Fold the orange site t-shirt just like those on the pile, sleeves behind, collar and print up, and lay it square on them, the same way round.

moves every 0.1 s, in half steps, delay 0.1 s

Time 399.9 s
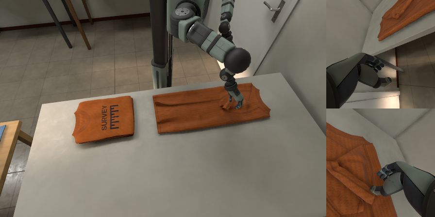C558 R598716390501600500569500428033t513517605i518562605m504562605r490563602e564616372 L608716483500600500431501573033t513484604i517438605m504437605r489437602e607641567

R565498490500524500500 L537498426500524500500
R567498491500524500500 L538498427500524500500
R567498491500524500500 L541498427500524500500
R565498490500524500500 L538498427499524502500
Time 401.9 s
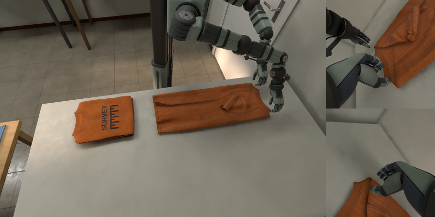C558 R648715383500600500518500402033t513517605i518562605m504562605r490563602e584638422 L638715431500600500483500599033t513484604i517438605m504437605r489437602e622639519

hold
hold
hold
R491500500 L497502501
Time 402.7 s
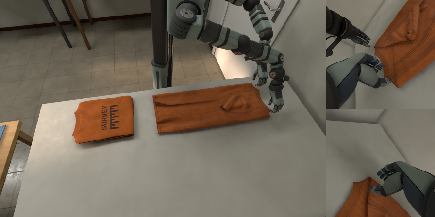C558 R647718383500600500517500401033t513517605i518562605m504562605r490563602e583641422 L638718431500600500483500598033t513484604i517438605m504437605r489437602e621641518

R488522500 L500522500
R488522500 L500522500
R487522499 L500522500500502500500
R488520500 L500520500
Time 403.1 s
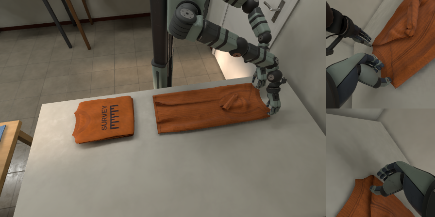C558 R645723383500600500517500401033t513517605i518562605m504562605r490563602e581645423 L639723431500600500483500599033t513484604i517438605m504437605r489437602e620643516

R488516500 L501518498
R488512500 L501512498
R491506500 L498508499
R493500501
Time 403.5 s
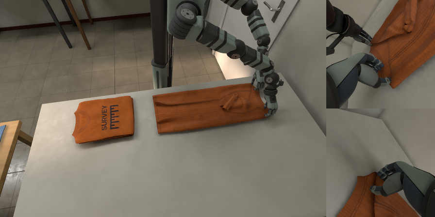C558 R644727383500600500517500401033t513517605i518562605m504562605r490563602e580647423 L640726430500600500484500599033t513484604i517438605m504437605r489437602e619645514

hold
hold
hold
hold
R495498502 L497500501
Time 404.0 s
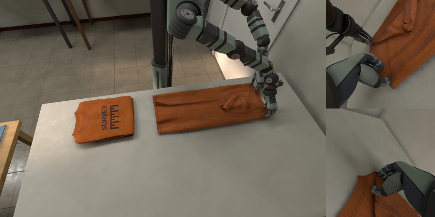C558 R644728383500600500517500401033t513517605i518562605m504562605r490563602e580647423 L639727430500600500484500599033t513484604i517438605m504437605r489437602e619645514

R493500501 L497502501
R493502501 L497504501
R493504501502502501500 L497506501
R495504502 L497506501
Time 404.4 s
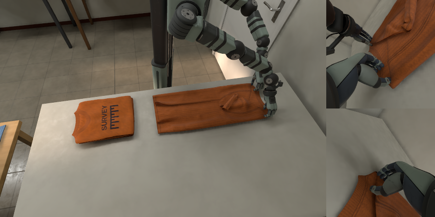C558 R644729383500600500516500401033t513517605i518562605m504562605r490563602e580648423 L639728430500600500484500599033t513484604i517438605m504437605r489437602e619645513

R493504501500500500500 L499504502
R493502501 L499504502
R496502500 L497506501
R496502500
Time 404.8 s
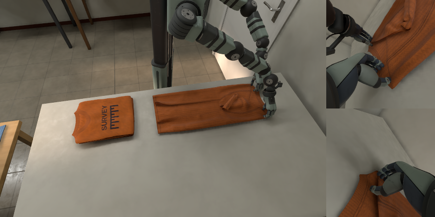C558 R644730383500600500516500401033t513517605i518562605m504562605r490563602e579649423 L640729430500600500484500599033t513483604i517438605m504437605r489437602e618646513

hold
R495502502m500501501 L499506502
R495504502
hold
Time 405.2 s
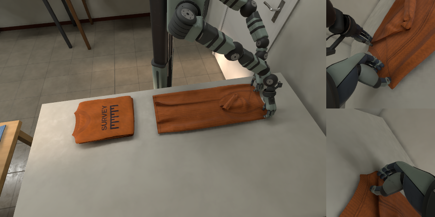C558 R644730383500600499516499401033t513516605i518562605m503562605r490563602e579650423 L640729430500600500484500599033t513483604i517438605m504437605r489437602e618646512

hold
R494504499 Lt499501500
hold
R495506502m499501501
R495504502
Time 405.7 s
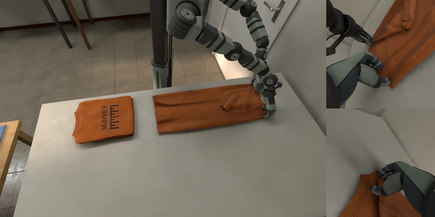C558 R644730383500600499516499401033t513516605i518562605m503562605r490563602e579650423 L640729430500600500484500599033t513483604i517438605m504437605r489437602e618646512

Rt499500500
Rm500502502 Lt499501501
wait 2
Rm501502501
Rt500501500m501499500r500497500 L497506501t499499500i500499500r500503500
R493506505t501508499i500497500m500497500r500494500 L498506499t500491499i500504500m500502500r500506500
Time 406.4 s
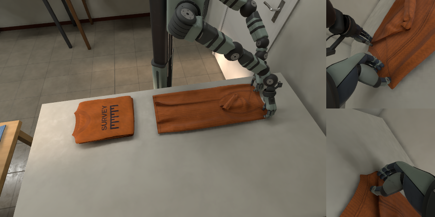C558 R644730383500600499516499401033t512516605i518562605m503562605r490563602e579650423 L639729430500600500484500599033t513483605i517438605m504437605r489437602e618646512

R492506507t502518496i499491499m500494499r500494500 Lt501480495i500510498m500505499
R493504508t503529490i499484496m500491498r500495500 L497504496t503468488i500517496m500509498
R493504508t504533484i499480493m501489496r500496500 L497502496t504467484i499520493m500512497r500504500
R491502509t502520491i500487496m500491498r500496500 L497502496t503481491i499513496r500504500
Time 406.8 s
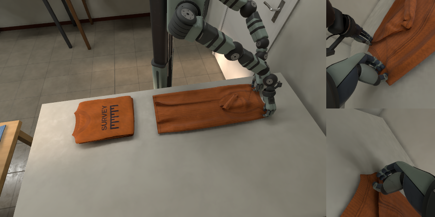C558 R644731384500600499516499401001t514538599i517550603m503554603r490556602e579650423 L640730429500600500484500599000t514459598i517451603m504444603r489443602e618646511

R491502509t501508497r500496500 L499502497t502492497m500506499r500505500
R495496502500500500500t498480508i501506503m500506504r500501500 L497498501t499521508i501494503m500496503r500500501
Ri501507503 Li501493503r500498500
Ri500507503m500508503r500503500 Li501492503r500498500
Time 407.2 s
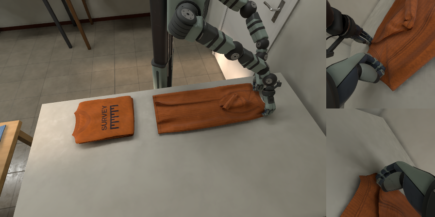C558 R644731384500600499516499401002t513536601i518551604m503550604r490554602e579649424 L640730429500600500484500599001t513463601i517450604m504449604r489446602e618646511

Ri500503501m500506502 Li501493502m500497502
R494500499m500505502 Lt500505501i501493502m500497501
Lt500505501
Ri500500499m500504502r500499500 Li501494501
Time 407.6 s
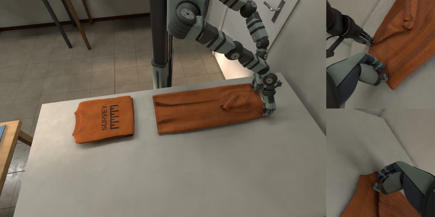C558 R644730385500600499516499401017t512525604i518556606m504554605r490556602e579649424 L640729429500600500484500599018t513476604i518446606m504445605r489445602e618646511

Ri500499499
Rt500501500i500497499m500502501r500498500 Lt500500501i500499500m499501500r500501500
R494504499t501506499i500495499m500499500r500495500 L497504501t500499500i500501500m499500500
Rt501512496i500492498m500498499r500494500 L497506501t500494499i500504499m500501500r500505500
Rt502516495i499491498m500497499 Lt501490497i500507498m500502499r500507500
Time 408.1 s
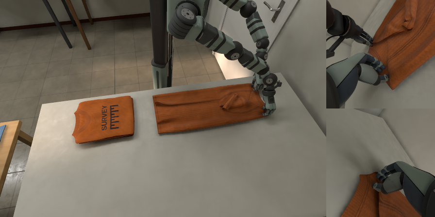C558 R644731384500600499516499401009t513530603i518550604m504552604r490551602e579650424 L640729429500600500484500599016t512475605i518447605m503446605r489447602e618646511

R493504501t501510497i499495499m500498500 Lt501493498i500505499m500502500
R495504502t500502500i500499500 Lt500497499i500502500r500503500
R495504502t499488504i501507502m500503503r500506500 L498506503t500501501m500499501
R494504503i501508502m500504503r500507500 Lt500502501i500499500
